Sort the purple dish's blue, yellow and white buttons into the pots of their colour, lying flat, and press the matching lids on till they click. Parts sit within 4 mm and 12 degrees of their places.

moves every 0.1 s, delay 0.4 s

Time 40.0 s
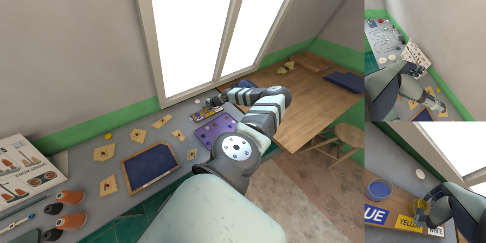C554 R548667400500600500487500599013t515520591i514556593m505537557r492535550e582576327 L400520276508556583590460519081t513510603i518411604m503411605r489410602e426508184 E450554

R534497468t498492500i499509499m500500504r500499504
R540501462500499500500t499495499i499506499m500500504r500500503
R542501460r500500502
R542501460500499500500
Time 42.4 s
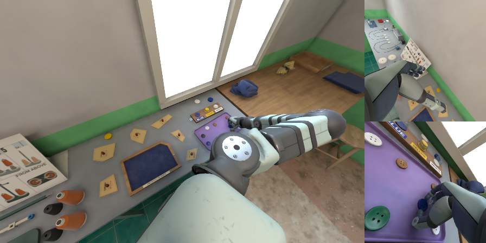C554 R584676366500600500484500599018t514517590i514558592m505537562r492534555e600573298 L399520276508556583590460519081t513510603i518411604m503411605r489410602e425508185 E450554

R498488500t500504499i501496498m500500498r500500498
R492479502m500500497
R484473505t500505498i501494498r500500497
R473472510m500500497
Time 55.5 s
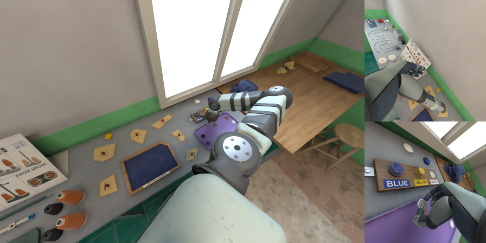C554 R548664372500600500545500589013t514520591i514556592m505537557r492534551e584575325 L400520276508556583590460518081t513510603i518411604m503411605r489410602e426508184 E450554

R520500540501480500500m500500499r500500499
R519501538500482500500t499503499
R518503536500484500500i501494498m500500498r500500498
R513505528501489500500
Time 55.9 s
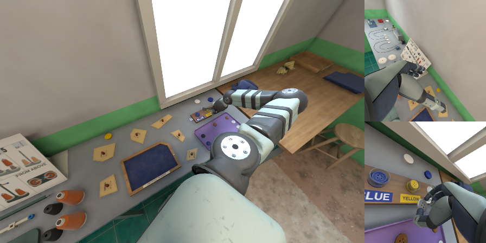C554 R556662389500600499517501598013t514520591i514556592m505537557r492535551e588573320 L399520276508556583590460519081t513510603i518411604m503411605r489410602e426508184 E450554

R509508519501495500500t500503498r500501499
R505506508i501495498
R502501501500500500500t500502498i500496498
Rm500500501r500500501
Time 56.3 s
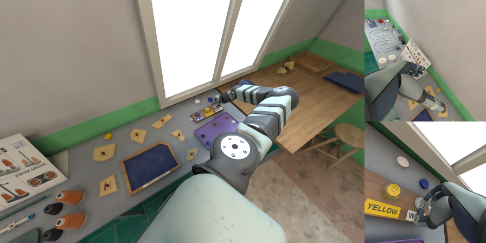C554 R564663405500600499491501600013t514520591i515556592m506537556r492535550e584574325 L399520276508556583590460518081t513510603i518411604m503411605r489410602e425508184 E450554

Rt500501499r500499501
Rm500500502r500499502
R498501499i501496498
R497503498
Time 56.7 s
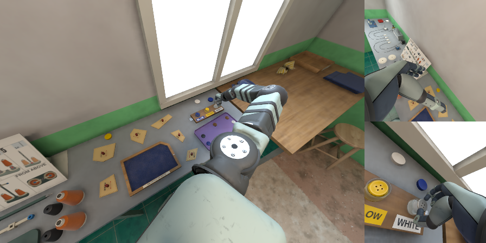C554 R567666410500600500487500599013t514520591i515556592m506537555r492536549e580576329 L399520276508556583590460519081t513510603i518411604m503411605r489410602e426508184 E450554

hold
hold
hold
hold
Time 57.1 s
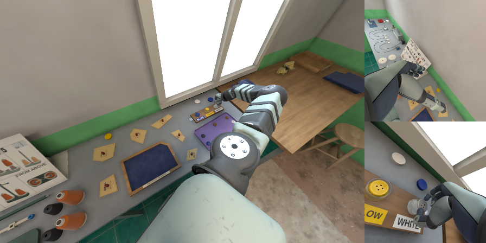C554 R567666411500600500487500599013t514520591i514556592m505537557r492535550e580576329 L399520276508556583590460519081t513510603i518411604m503411605r489410602e426508184 E450554

hold
R500500499t500501499i500498499
Rt499500500i500499500
Rt500499500i500501500
R500498498
R502493495500498500500t500498500i500502500
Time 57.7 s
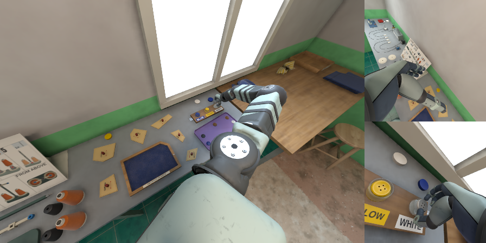C554 R566666410500600500487500599013t514520591i515556592m505537557r492535551e580576329 L399520276508556583590460519081t513510603i518411604m503411605r489410602e426508184 E450554

R507488490500497500500t500496500i499506500m500500502r500499502
R516490478501496500500t500493500i499509500m500500504r500499503
R524497466501495501500i499508500m500500504r500499504
R530501459500494501500m500500503
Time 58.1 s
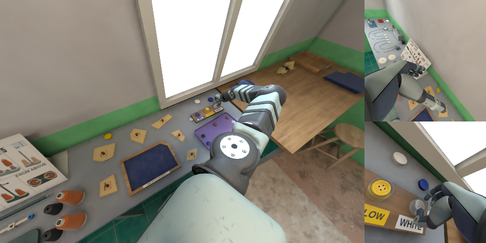C554 R566667410500600500487500599014t514519591i515556592m505537557r492535551e579576329 L399520276508556583590460519081t513510603i518411604m503411605r489410602e426508184 E450554

R531501457500494500500m500500502r500500502
R532502456500494500500
R530503457500494500500
R527509462500495500500
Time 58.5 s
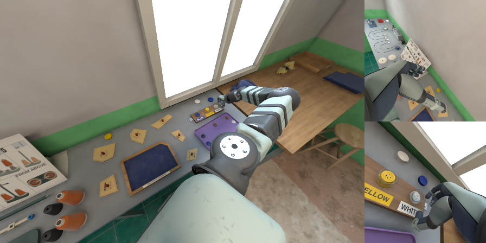C554 R572664402500600500481500598024t514513591i514564592m505537560r492534553e587574321 L400520276508556583590460519081t513510603i518411604m503411605r489410602e426508184 E450554

R523516468500496500500
R516518478
R509515487
R504509494
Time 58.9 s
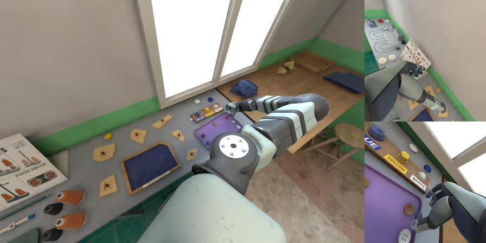C554 R584665385500600500473500596026t514512591i513566592m505537562r492534555e595569309 L399520276508556583590460519081t513510603i518411604m503411605r489410602e425508184 E450554

hold
hold
hold
R499502500t500504500i500496500
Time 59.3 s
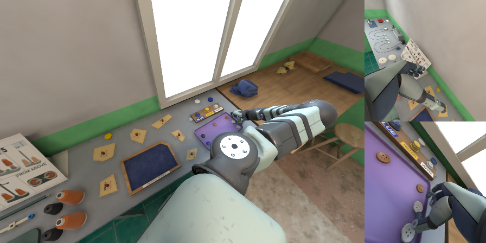C554 R591672375500600500469500595026t514512591i513566592m505537562r492534555e597571305 L399520276508556583590460519081t513510603i518411604m503411605r489410602e425508185 E450554

R499506501t500505500i500495500
R499507501i500495500
R500504500i501495500
R501502499i501495500
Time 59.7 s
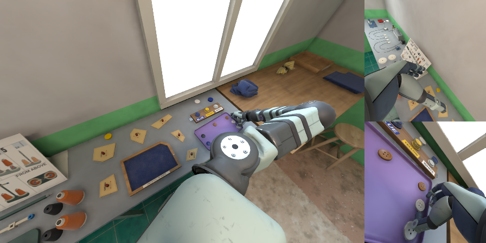C554 R592673375500600500469500595026t514512591i513566592m505537562r492534555e597572305 L399520276508556583590460519081t513510603i518411604m503411605r489410602e425508184 E450554

R500500499i501495500
Rt500502499i500495500
Rt500504499i500495500
Rt501505500i501495500
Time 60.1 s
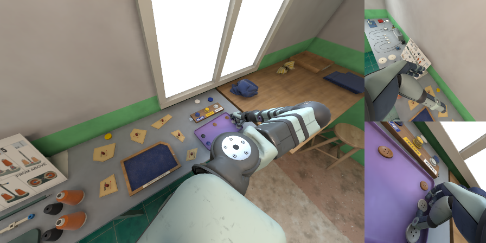C554 R592676375500600500469500595019t514517591i514560592m505537562r492534555e596574306 L399520276508556583590460519081t513510603i518411604m503411605r489410602e425508184 E450554

R500498499t500501500i500499500
R500494499t501503499i501497498m500500499r500500499
R499489500t500504498i500496497m500500497r500500497
R496480504500501500500t501505498i501494497
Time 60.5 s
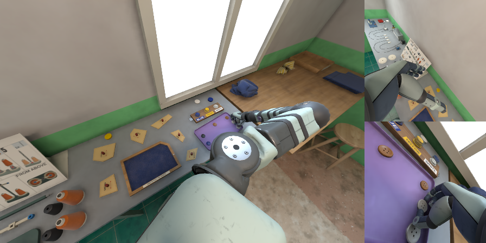C554 R592676375500600500469500595014t514518591i514555592m505537562r492534555e596574307 L399520276508556583590460519081t513510603i518411604m503411605r489410602e425508185 E450554

R493474509500503500500t500504498m500500497
R486472517500505500500i501494498m500500497r500500498
R479475526500505500500t499502499i501495499r500500498
R473485534500505500500m500500498r500501498
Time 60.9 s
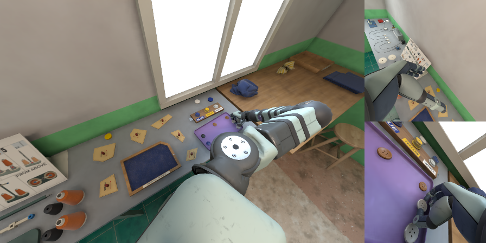C554 R591674375500600500469500595013t514520591i515555592m506537561r492534554e597573306 L399520276508556583590460519081t513510603i518411604m503411605r489410602e425508184 E450554

R471495538500505500500
R470499540500505500500i501495498
R470500539500506500500
R472501536500505500500
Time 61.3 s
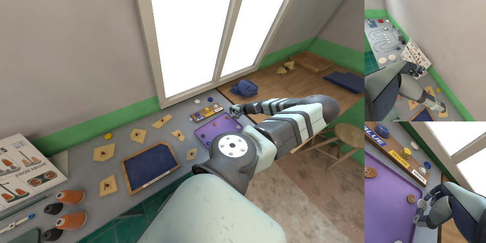C554 R586663383500600500475500597013t514520591i514556592m506537557r492534551e596567307 L399520276508556583590460518081t513510603i518411604m503411605r489410602e425508185 E450554

R475502531501504500500
R482505522
R490508513
R496506506
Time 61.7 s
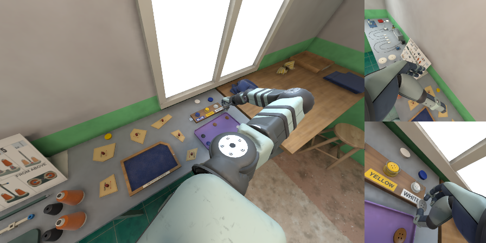C554 R574663399500600500482500598013t514520592i515555593m506537556r492535550e589571319 L399520276508556583590460519081t513510603i518411604m503411605r489410602e425508184 E450554

hold
hold
hold
R500498498500501500500
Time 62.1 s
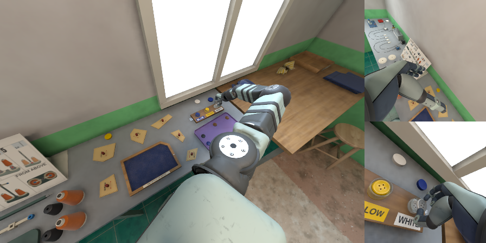C554 R567665410500600500486500599013t514520592i515555593m506537556r492535550e581575328 L399520276508556583590460519081t513510603i518411604m503411605r489410602e426508184 E450554

hold
R500500499500500500500t500501499i500497499
R500502499t500500499i500499500
Rt500499500i500501500
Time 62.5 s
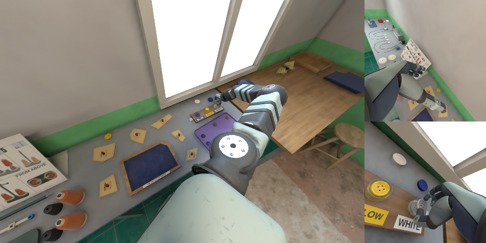C554 R566666410500600500486500599013t514520592i515555593m506537556r492535550e580576329 L400520276508556583590460518081t513510603i518411604m503411605r489410602e426508184 E450554

hold
R499496497500498500500t500498501i500502500
R498490494500496500500t499496500i499506499m500500503r500499502
R495489484500492500500t499493500i499508499m500500504r500499504
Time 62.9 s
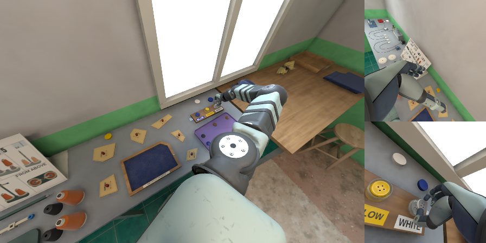C554 R566666410500600500486500599013t514520591i515555593m506537556r492535550e580576329 L399520276508556583590460519081t513510603i518411604m503411605r489410602e426508184 E450554

R492493469500488500500t498493500i499509499m500500505
R488498456500485500500t500496499i499506499r500500503
R486500449500484500500r500500502
R484500446500482500500m500500501
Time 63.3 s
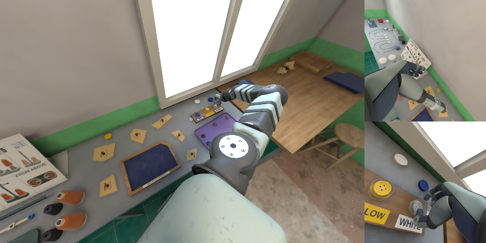C554 R566665410500600500484500599016t514518592i515558593m506537557r492535550e581575328 L399520276508556583590460519081t513510603i518411604m503411605r489410602e426508184 E450554

R484500445500482501500
R484501445500482501500
R484501446500482500500
R484500447500482500500
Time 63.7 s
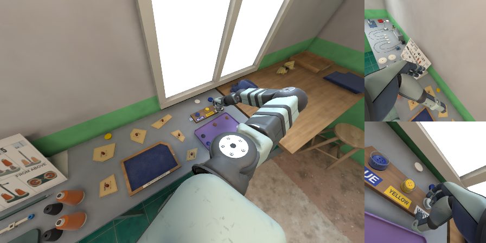C554 R561664394500600500465500594027t513512591i513566591m506537561r492534555e589571319 L399520276508556583590460518081t513510603i518411604m503411605r489410602e426508184 E450554

R484501446499482500500
R484501445499482501500
R485500447500482501500
R485503449500484500500
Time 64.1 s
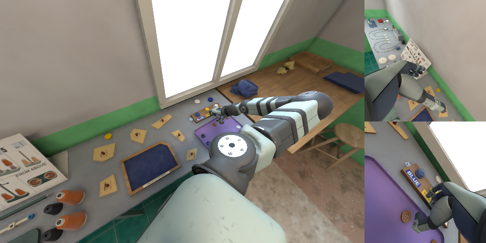C554 R554664372500600501441500581027t513512591i513566591m506537562r492534555e595567309 L399520276508556583590460519081t513510603i518411604m503411605r489410602e426508184 E450554

R486510454500487500500
R490515465500491500500
R494516477500495500500
R497512488e497506509
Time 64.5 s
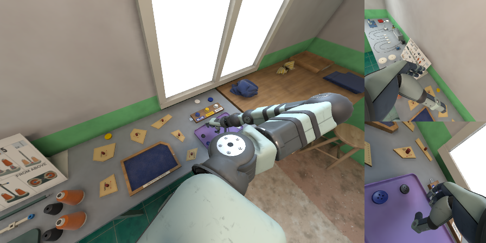C554 R547665350500600500423500563027t513512591i513566591m506537562r492534555e597563303 L399520276508556583590460519081t513510603i518411604m503411605r489410602e426508185 E450554

R499506495
hold
hold
hold
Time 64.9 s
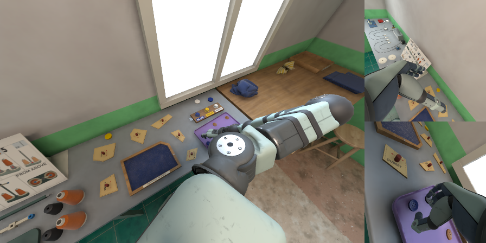C554 R542670336500600500414500552027t513512591i513566591m506537562r492534555e598564303 L399520276508556583590460519081t513510603i518411604m503411605r489410602e426508185 E450554

R500496499500505501500
R500494499500510500500
R500491499500514500500
R500489498500517500500
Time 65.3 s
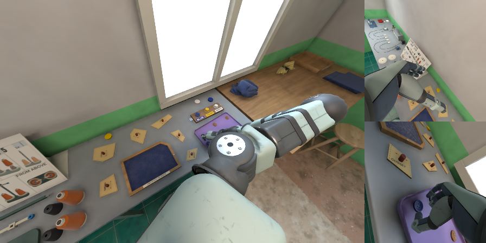C554 R542672334500600500414500552027t513512591i513566591m506537562r492534555e597565305 L399520276508556583590460519081t513510603i518411604m503411605r489410602e426508185 E450554

R500488498500518500500
R500488499500518500500
R499489500500518500500
R499491501500518500500
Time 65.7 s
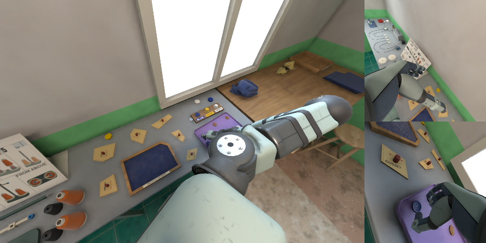C554 R542670334500600500421500562027t513512591i513566591m506537562r492534555e598564302 L399520276508556583590460519081t513510603i518411604m503411605r489410602e426508185 E450554

R497494503500519500500
R496497506500519500500
R495499508501518500500
R495500509501518500500
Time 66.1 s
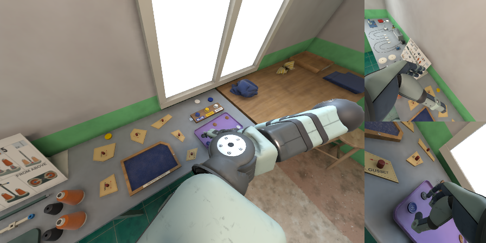C554 R542665335500600500440500580027t513512591i513566591m506537562r492534555e599563298 L399520276508556583590460519081t513510603i518411604m503411605r489410602e426508185 E450554

R495501508500518500500
R494501508499519500500
R494501508500518499500
R494501508500518499500
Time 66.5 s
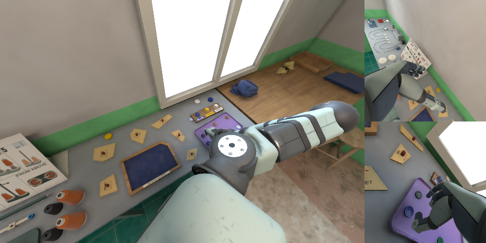C554 R540664337500600500464500593027t513512591i513566591m506537562r492534555e599566299 L399520276508556583590460519081t513510603i518411604m503411605r489410602e426508185 E450554

R495501507500517500500
R496501505500515500500
R497501504500514500500
R498500504500512500500
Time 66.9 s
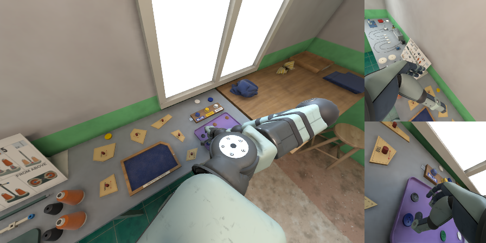C554 R538665341500600500490500599027t513512591i513566591m506537562r492534555e596570307 L399520276508556583590460519081t513510603i518411604m503411605r489410602e426508185 E450554

R499500505500512500500
R499501506500512499500
R497506510500514499500
R495512513500514499500
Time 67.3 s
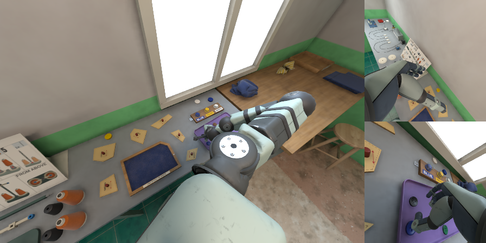C554 R536665344500600500511500599027t513512591i513566591m506537562r492534555e590573318 L399520276508556583590460519081t513510603i518411604m503411605r489410602e426508185 E450554

R495516512500511499500
R497515508
R499509504
hold
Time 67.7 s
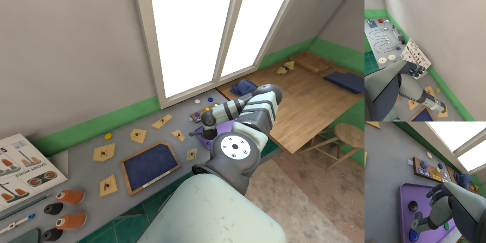C554 R534666347499600500528500596027t513512591i513566591m506537562r492534555e575578333 L400520276508556583590460519081t513510603i518411604m503411605r489410602e426508185 E450554

R500500499
hold
R500498498500501500500
R500490498500502500500
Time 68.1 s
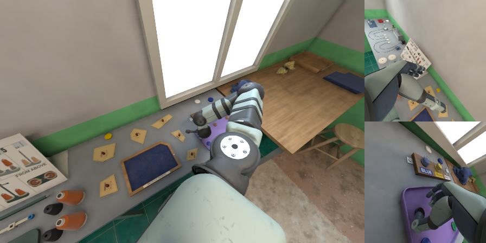C554 R533672351500600500537500593027t513512591i513566591m506537562r492534555e567580339 L400520276508556583590460519081t513510603i518411604m503411605r489410602e426508184 E450554

R502482500500503500500
R515480505500505500500
R530483510501507500500
R542490514501508500500
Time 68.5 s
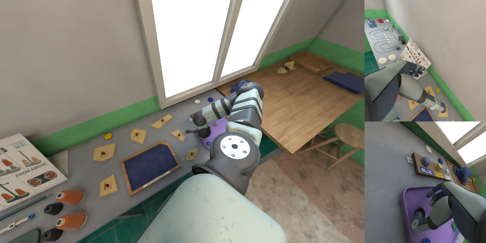C554 R533672351500600500538500593027t513512591i513566591m506537562r492534555e566580339 L400520276508556583590460519081t513510603i518411604m503411605r489410602e426508184 E450554

R549497517500508500500e550494453
R551500519500508500500e543497452
R550500519500508500500
R550500519500508500500
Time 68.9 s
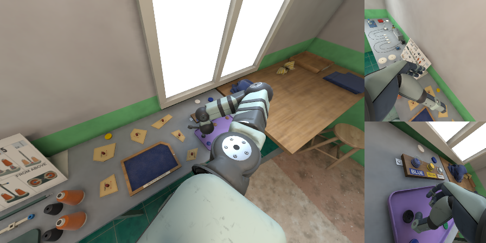C554 R539665354500600500544500590027t513512591i513566591m506537562r492534555e575578334 L400520276508556583590460519081t513510603i518411604m503411605r489410602e426508184 E450554

R550500519500508500500
R550500519501508500500
R550501518501508500500
R545507516501506500500
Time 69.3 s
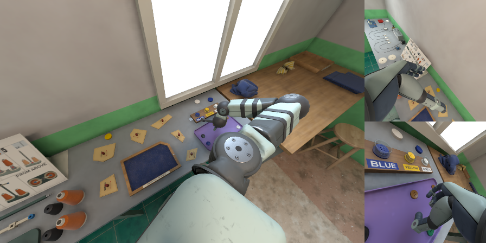C554 R559665361500600500555500584027t513512591i513566591m506537562r492534555e591576315 L400520276508556583590460518081t513510603i518411604m503411605r489410602e425508185 E450554

R539513514500505499500
R528515510500503499500
R515514506
R506508501
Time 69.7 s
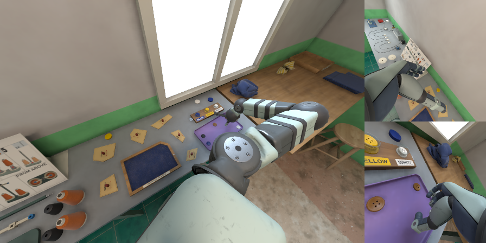C554 R580666369499600500564500576027t513512591i513566591m506537562r492534555e597575306 L399520276508556583590460519081t513510603i518411604m503411605r489410602e425508185 E450554

hold
R500499498
hold
R500499499
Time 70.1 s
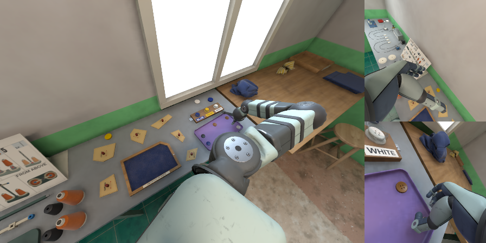C554 R593672374500600500568500573027t513512591i513566591m506537562r492534555e596575308 L399520276508556583590460519081t513510603i518411604m503411605r489410602e425508184 E450554

R500495499500496500500
R500489499500491500500
R500484498500486500500
R499482498500483501500
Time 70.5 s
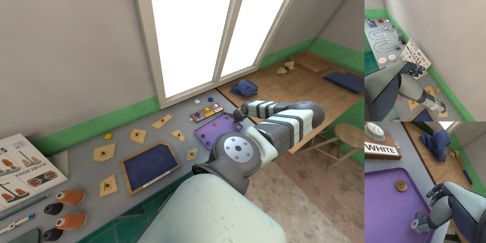C554 R593672374500600500568500573027t513512591i513566591m506537562r492534555e596576308 L399520276508556583590460519081t513510603i518411604m503411605r489410602e425509184 E450554

R496484496501481500500
R492489493501480500500
R488494489500480500500
R486498487500481500500
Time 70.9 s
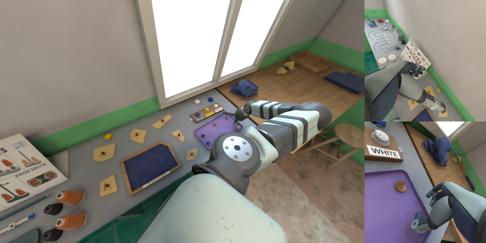C554 R593669374500600500559500581027t513512591i513566591m506537562r492534555e597573304 L399520276508556583590460519081t513510603i518411604m503411605r489410602e425508184 E450554

R485500486500481501500
R484500486500481501500
R484500486500481500500
R484500486500481500500
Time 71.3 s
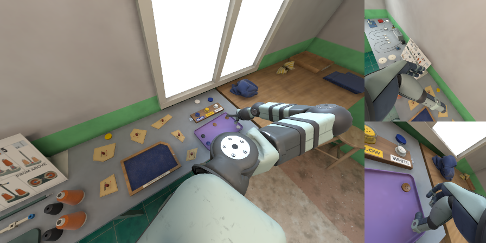C554 R590664372500600500534500594027t513512591i513566591m506537562r492534555e600568298 L399520276508556583590460519081t513510603i518411604m503411605r489410602e425508185 E450554

R485499487500481500500
R485499487500481501500
R484500487500481501500
R484500486500481500500
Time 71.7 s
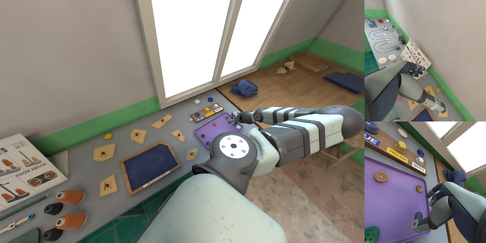C554 R583665366500600500507500600027t513512591i513566591m506537562r492534555e600566295 L399520276508556583590460519081t513510603i518411604m503411605r489410602e425508185 E450554

R484500486500481500500e500498499
R485500487500481500500e500499499
R485499487500481501500
R484499486500481501500
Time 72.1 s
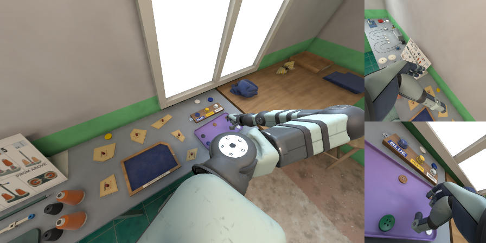C554 R577665361500600500479500598027t513512591i513566591m506537562r492534555e601564293 L399520276508556583590460519081t513510603i518411604m503411605r489410602e425508185 E450554

R484500486500481500500
R484500486500481500500
R485500487500481500500
R485500487500481500500
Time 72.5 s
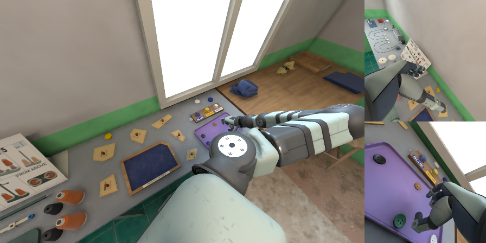C554 R570665356500600500453500588027t513512591i513566591m506537562r492534555e601563293 L399520276508556583590460518081t513510603i518411604m503411605r489410602e425508185 E450554

R484500487500481500500
R484499487500481501500
R484499486500481500500
R484500486500481500500
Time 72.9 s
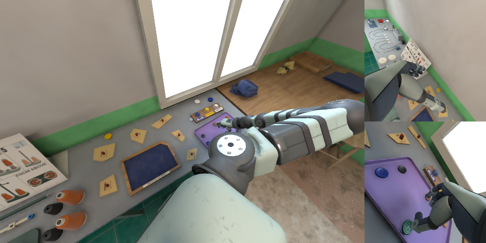C554 R563665351500600500431500572027t513512591i513566591m506537562r492534555e600561296 L399520276508556583590460519081t513510603i518411604m503411605r489410602e426508185 E450554

R484500486500481500500
R485500486500481500500
R485499487500481500500
R485501486500481500500
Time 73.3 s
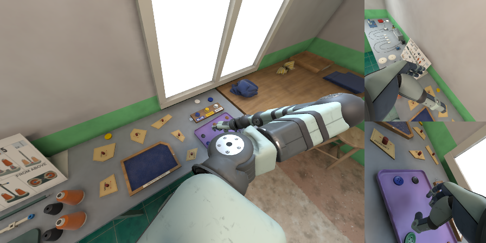C554 R557665346500600500413500550027t513512591i513566591m506537562r492534555e598559300 L399520276508556583590460519081t513510603i518411604m503411605r489410602e426508185 E450554

R483505485500482500500
R482511485500484500500
R485515488500490500500
R490515490500496500500
